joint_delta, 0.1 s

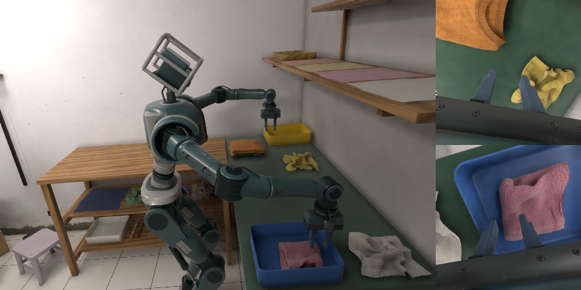R joints 73 59 -83 66 -94 84 -79, 495 -469 72, -9 0 -100, -99 8 9, 36. L joints 97 50 -100 67 96 -88 -78, 556 389 193, 0 0 -100, 100 -8 0, 39. Torso joints 394. Base. Camera 155 -1166 723, 4 93 -36, 99 -8 -7

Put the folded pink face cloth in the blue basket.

R519540513565493501525500 B500500500
